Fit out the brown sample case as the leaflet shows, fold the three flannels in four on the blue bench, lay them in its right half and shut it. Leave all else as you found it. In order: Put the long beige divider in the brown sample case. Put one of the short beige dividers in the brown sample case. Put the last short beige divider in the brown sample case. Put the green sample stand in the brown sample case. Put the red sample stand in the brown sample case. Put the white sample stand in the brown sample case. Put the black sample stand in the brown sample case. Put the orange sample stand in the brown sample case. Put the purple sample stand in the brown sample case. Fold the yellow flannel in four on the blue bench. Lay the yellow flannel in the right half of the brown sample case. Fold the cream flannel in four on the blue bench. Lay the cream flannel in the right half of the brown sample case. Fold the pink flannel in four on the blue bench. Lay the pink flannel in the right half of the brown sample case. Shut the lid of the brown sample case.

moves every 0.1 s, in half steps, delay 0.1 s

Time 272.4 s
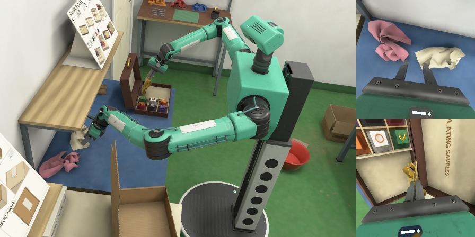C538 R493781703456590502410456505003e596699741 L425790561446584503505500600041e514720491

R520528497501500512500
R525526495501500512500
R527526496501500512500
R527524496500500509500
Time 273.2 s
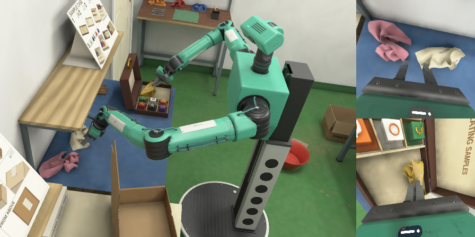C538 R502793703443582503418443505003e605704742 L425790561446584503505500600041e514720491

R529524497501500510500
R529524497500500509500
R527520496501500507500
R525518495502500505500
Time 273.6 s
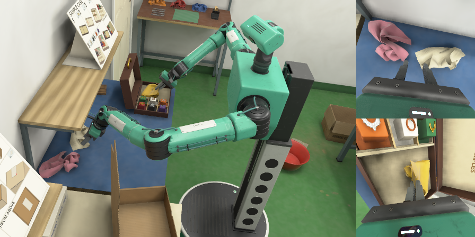C538 R507798703439579503421439504003e608705742 L425790561446584503505500600041e514720491

R520514497500500504500
R515510497500500504500
R510504499
hold
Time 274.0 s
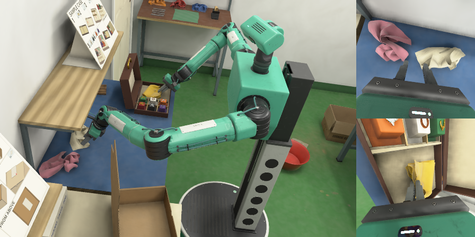C538 R512802702436576504424435504003e610706743 L425790561446584503505500600041e514720491

hold
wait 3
R500498500
hold
hold
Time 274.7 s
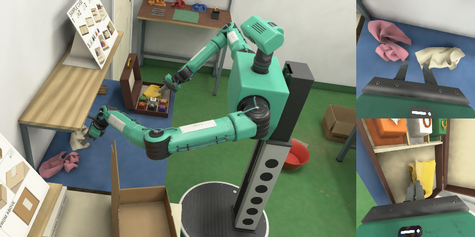C538 R512802702436576504424435504003e610706743 L425790561446584503505500600041e514720491

hold
R502496496500494500500
R503496495501488498500
R505496496501486498500
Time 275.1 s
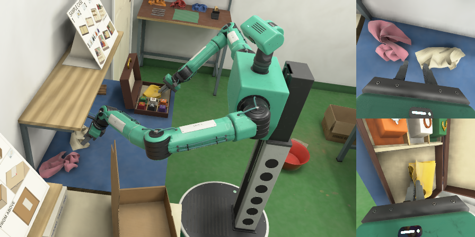C538 R512802702436577501423436501003e611706743 L425790561446584503505500600041e514720491

R504496497499486497500
R504496497499486497500
R503496495500486500500
hold
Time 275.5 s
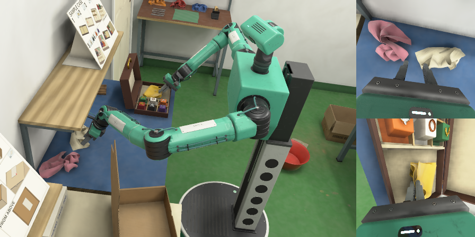C538 R512801702437578494423437493003e613705743 L425790561446584503505500600041e514720491

hold
hold
R504496497500500500514
R505494498
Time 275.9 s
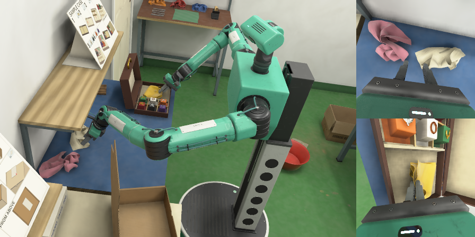C538 R512801702437578493423437492005e613705743 L425790561446584503505500600041e514720491

R507492499
R508492498
hold
hold
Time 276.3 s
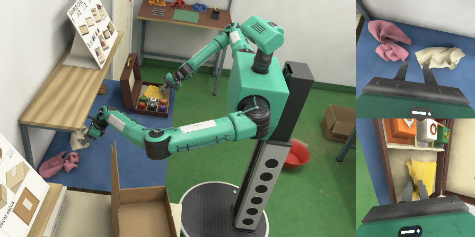C538 R514800701437578493423437492017e615705743 L425790561446584503505500600041e514720491

hold
R503498499
R504498500500500496500
R507500499500502491500
R509500500503504486500
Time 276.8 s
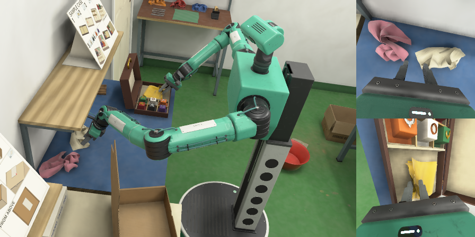C538 R514801702440580494421439492017e615705743 L425790561446584503505500600041e514720491

R511502501503506481500
R512502499502506479500
R514502499502506476500
R516502500501506473500
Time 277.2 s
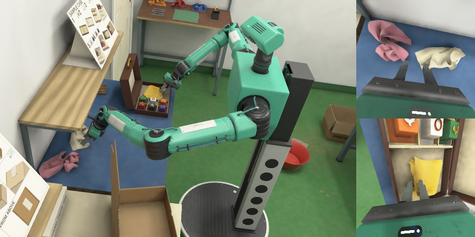C538 R516801702451587497413451494017e613705743 L425790561446584503505500600041e514720491

R514500499501506473500
R513500498502504476500
R513500498501504478500
R512500499501504482500
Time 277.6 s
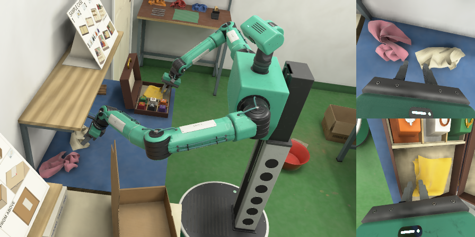C538 R519802702468595499405468497017e608704742 L425790561446584503505500600041e514720491

R510498499500504487500
hold
hold
R501498498501500498500
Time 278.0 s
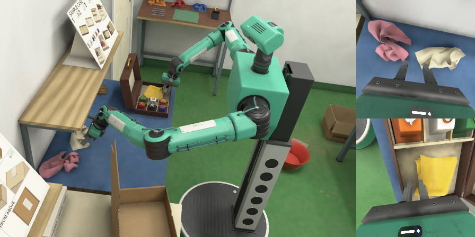C538 R520802702476597500403476500017e605704742 L425790561446584503505500600041e514720491

hold
hold
hold
hold
R503482499500502500516 L500498500500500500497
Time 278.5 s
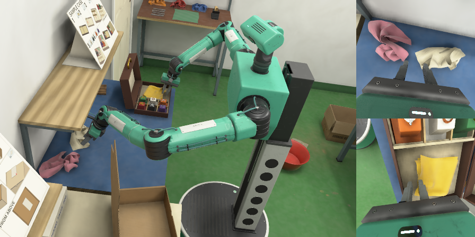C538 R520802702477597500403477499017e604704742 L425790561446584503505500600041e514720491

R504466497499502497500 L497500501
R505450496497502496500 L496504500500502500500
R505442491492504494500 L493506501498504499500
R503436477484502491500 L490506501
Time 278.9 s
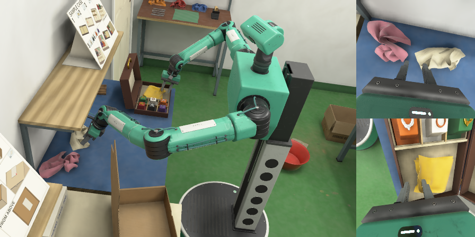C538 R521795702479598499402479501033e608703742 L424791561446584503506501600038e513720492

R500436462476500489500 L490504501498504499500
R496440448474500488500 L491506500
R496444441472500489500 L492506502498502499500
R493450437471498491500 L492508502498504499500
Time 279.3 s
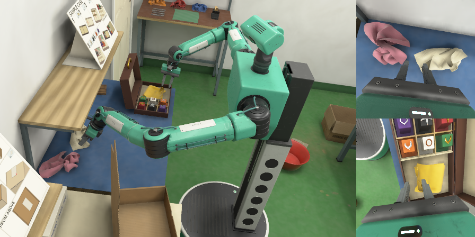C538 R520783695485598485401486504033e608702742 L422793562447585503509502600038e513721494

R491454441472498494500 L492506502498504499500
R489458440472498494500 L491506500498502499500
R489460440471498496500 L493508501498502499500
R487462436470500497500 L492508502498504499500
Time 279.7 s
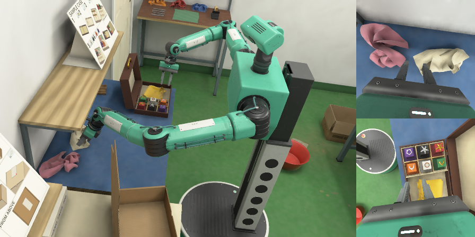C538 R518773682491593465400493505033e605701742 L420795563448585503511503599038e512722498

R488464434470500497500 L493508501498504499500
R487466432470498497500 L493508501498504499500
R485470431471498498500 L495508502
R485476431471500498500 L495508502498502499500
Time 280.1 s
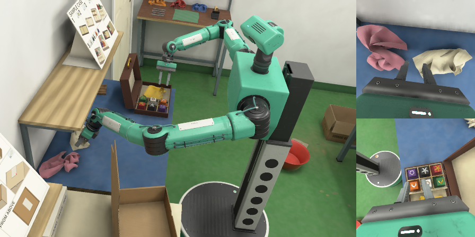C538 R515766669494583445400497506033e599701741 L418797563449586503514505599038e512723501

R488478430471500498500 L493508501498502499500
R489482428470498500500 L493508501498502499500
R488482425470498502500e461504493 L495508502497504501500
R491484425470500502500 L495510502
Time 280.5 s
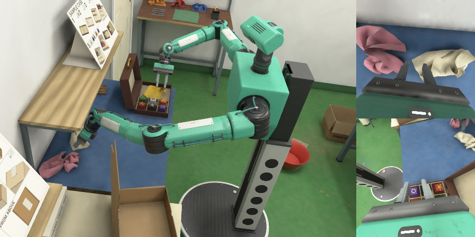C538 R512762654496570428400499505033e592702740 L416799564450586503515506599038e512725504

R491484425471502503500 L496510500498502499500
R494488426474500502500 L496508500498502499500
R494488431474500502500 L496508500
R496490444478500502500 L498506499500502500500
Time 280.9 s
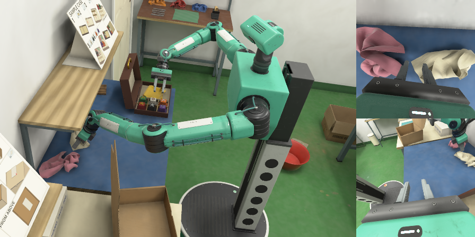C538 R510759636496551414400500505033e583706737 L414802565450586502518507598038e512727508

R498494458486500501500 L498504499
R502496476493500501500
hold
hold
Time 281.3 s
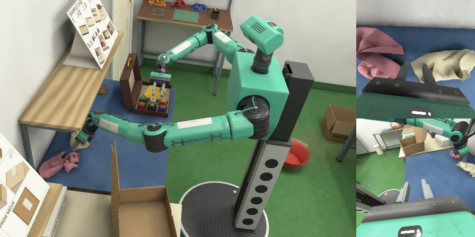C538 R509758629495542410400500505033e581709736 L413803565450587503518507598038e512727509

R501498498
hold
hold
hold
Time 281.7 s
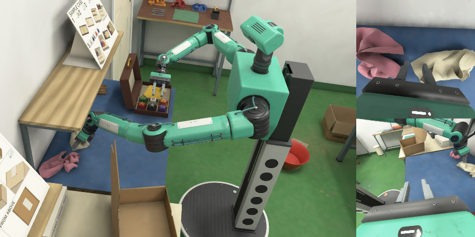C538 R509758629495542410400500505033e580709736 L413803565450587503518507598038e512727509

R504498497 L504496497
hold
L502498496
L502498496
hold
L503500499503502499500
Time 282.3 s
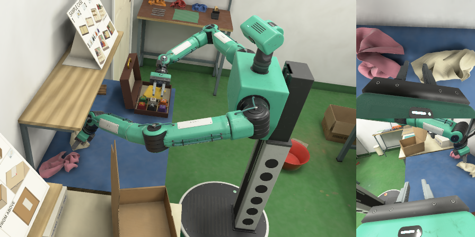C538 R509758629495542410400500505033e581709736 L413803564450587503518507598038e512727509

R502498496 L501506498505502498500
L501512498507502499500
L500514500507504499500
L500514500507504499500
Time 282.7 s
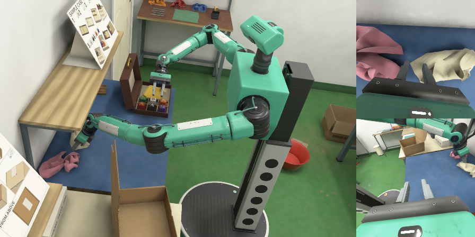C538 R509758629495542410400500505033e580709736 L413805565451587507520503598038e512728508

L502514501508502498500
L502510501507502499500
L500506500
L501506498
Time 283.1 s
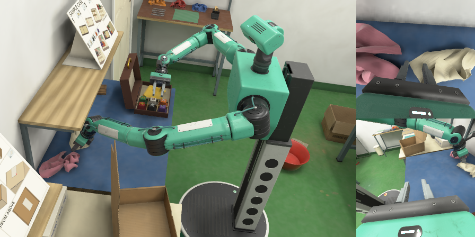C538 R509758629495542410400500505033e580709736 L413807565452587512522499598038e513731508

hold
L501504498
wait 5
L501504498500500500495
hold
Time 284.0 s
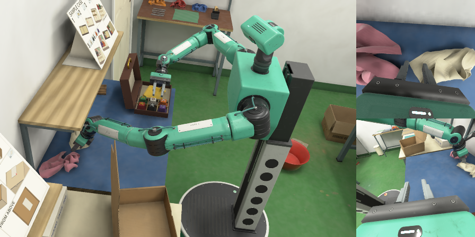C538 R509758629495542410400500505033e580709736 L413807565452587513522498597038e513731508

L502504501500500500495
hold
L503504499500500500495
L502506501
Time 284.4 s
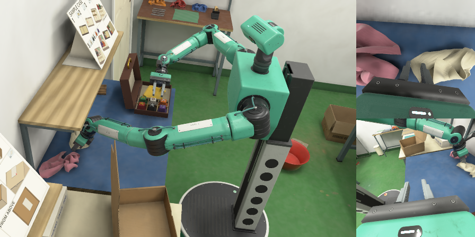C538 R509758629495542410400500505033e580709736 L413807566452587513523498597023e513731509

L503506499498498499495
L502504501
L503504499497500501495
L502506501
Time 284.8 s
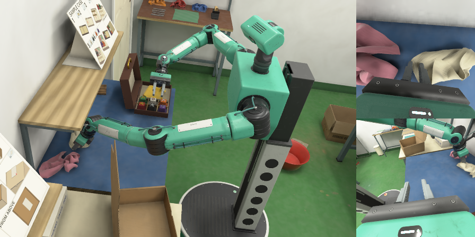C538 R509758629495542410400500505033e580709736 L413807566452587513522498598013e513731509

L503506499500500500496
hold
L503506499500500500497
hold
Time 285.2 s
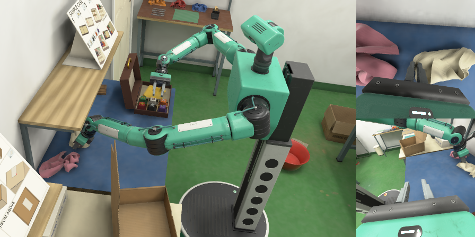C538 R509758629495542410400500505033e580709736 L413807567452587513522498597002e513731510

L503506499498500499497
hold
L503506499
L502506501500500500505
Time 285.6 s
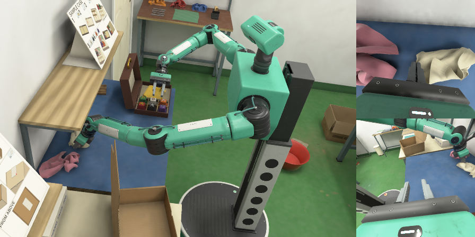C538 R509758629495542410400500505033e580709736 L413807567452587513522498597002e513731510

hold
hold
L504504500
hold
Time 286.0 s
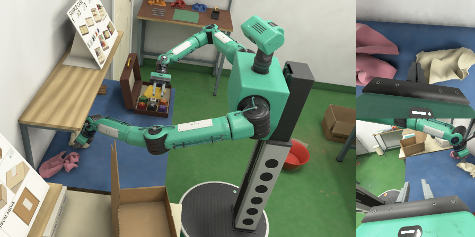C538 R509758629495542410400500505033e580709736 L413807567452587512522498597002e513731510

hold
hold
L507486504499498502500
L513474509
L518456512500496504500
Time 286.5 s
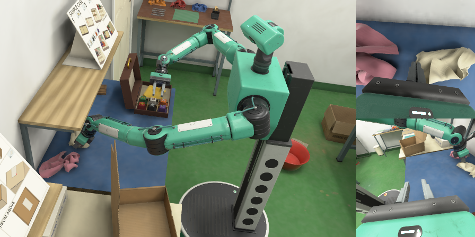C538 R509758629495542410400500505033e580709736 L413807567451587512522499598002e513731509

L527446510499496506500
L538444509500496504500
L548452508500494504500
L558458506502494505500e501476460
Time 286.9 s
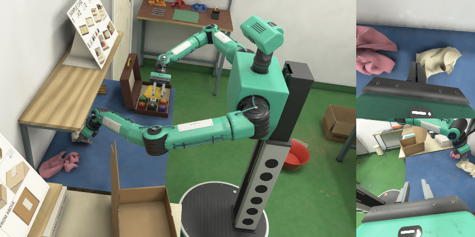C538 R509758629495542410400500505033e580709736 L418797570448585510519500598002e512726502

L569464503501494503500e505480457
L573464499501494503500e509484455
L574464497501494503500e508486459
L570462497501496503500e507484465
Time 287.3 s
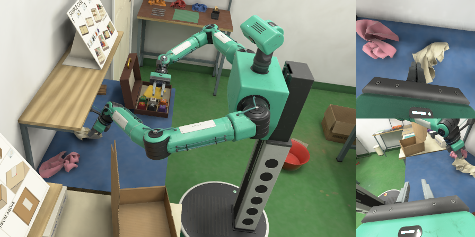C538 R509758629495542410400500505033e580709736 L434787571444583508514500599002e514720489

L565458497501496503500e505484473
L563454497500496500500e504480475
L562452495500496500500e503476477
L560450494500496500500
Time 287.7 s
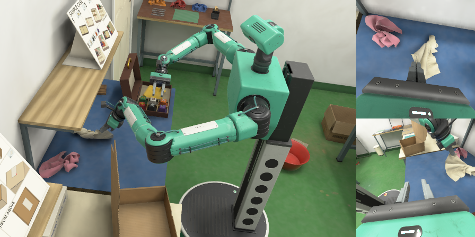C538 R509758629495542410400500505033e580709736 L448778571443582506511500599002e515716483

L557446495499496497500
L555444495499496497500
L553442494500496500500
L553442494500496500500
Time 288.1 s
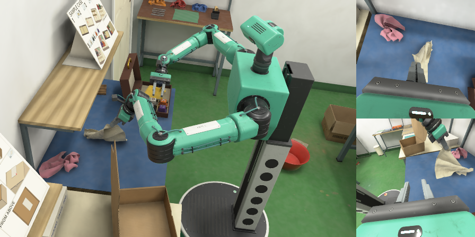C538 R509758629495542410400500505033e580709736 L458768571443582505508500600002e516712479

L551440493500496500500e501468494
L548440494500494500500e500464496
L546438495501492498500
L543438496499490497500
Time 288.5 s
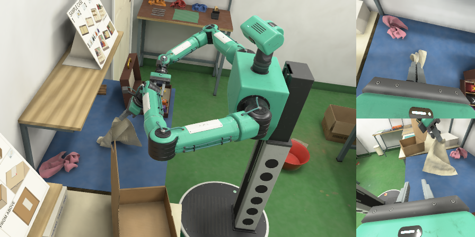C538 R509758629495542410400500505033e580709736 L469756570442582503505500600002e517705477

L543438496499490497500
L540434497499492497500
L540434497499492497500
L539432496501490498500e499462506
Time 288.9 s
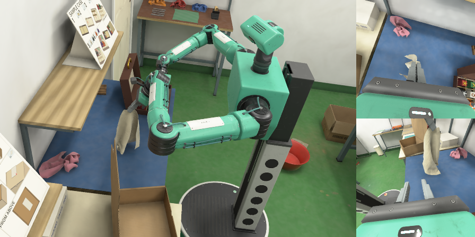C538 R509758629495542410400500505033e580709736 L478742569444583499498500600002e517699477

L537432495501490498500e500458509
L532434495499490497500
L529440497499492497500
L522450496500494500500
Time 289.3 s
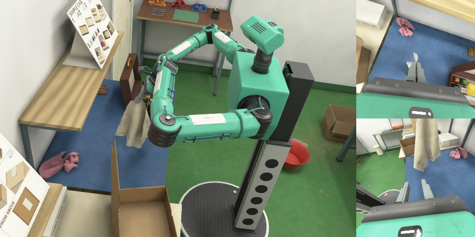C538 R509758629495542410400500505033e580709736 L485728569445584496491500600002e517690479

L517462498500496500500
L511480497
L504492497500498500500
hold
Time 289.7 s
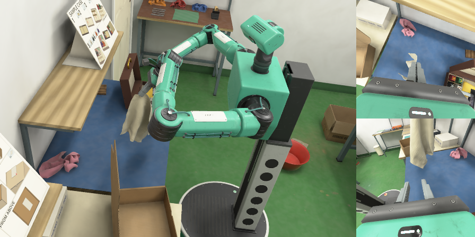C538 R509758629495542410400500505033e580709736 L489720569446584494488500599002e517686481

hold
hold
hold
L502500496
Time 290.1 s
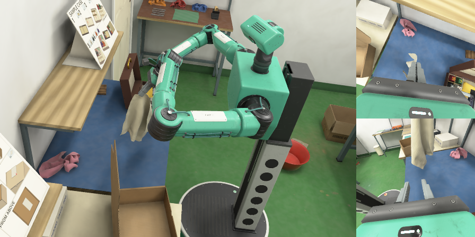C538 R509758629495542410400500505033e580709736 L488720569446584493488500599002e517686481

hold
L502500496
hold
hold
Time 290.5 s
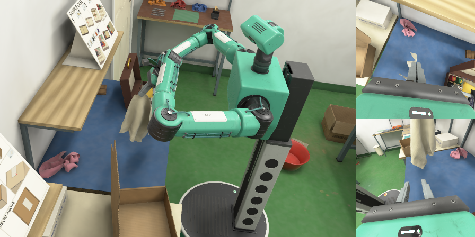C538 R509758629495542410400500505033e580709736 L488720569446584493488500599002e517686481

hold
hold
hold
hold
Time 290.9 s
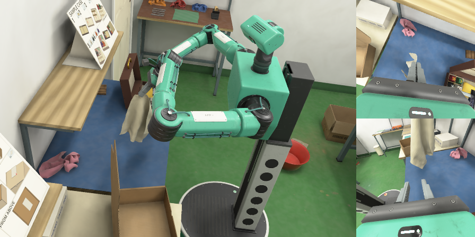C538 R509758629495542410400500505033e580709736 L488720569446584493488500599002e517686481

hold
hold
hold
hold
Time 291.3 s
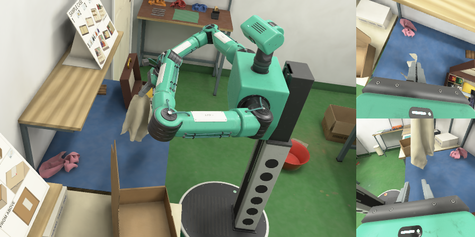C538 R509758629495542410400500505033e580709736 L488720569446584493488500599002e517686481

hold
hold
hold
hold
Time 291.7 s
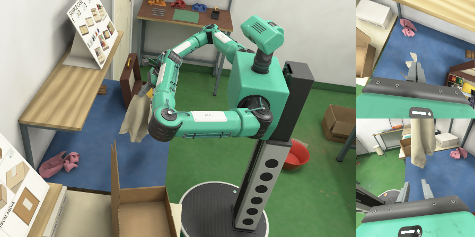C538 R509758629495542410400500505033e580709736 L488720569446584493488500599002e517686481

hold
hold
hold
hold
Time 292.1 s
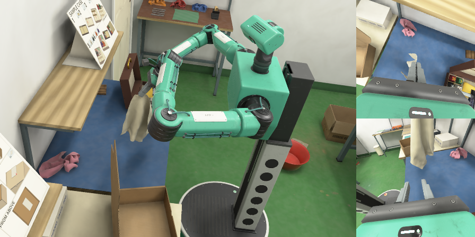C538 R509758629495542410400500505033e580709736 L488720569446584493488500599002e517686481

hold
hold
hold
hold
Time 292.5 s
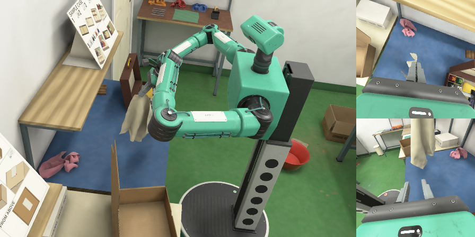C538 R509758629495542410400500505033e580709736 L488720569446584493488500599002e517686481

hold
hold
hold
hold
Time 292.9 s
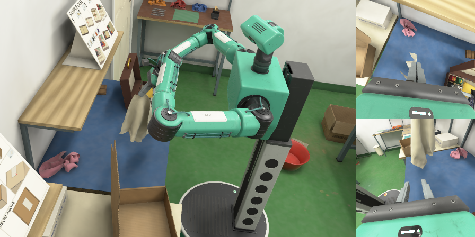C538 R509758629495542410400500505033e580709736 L488720569446584493488500599002e517686481

hold
hold
hold
hold
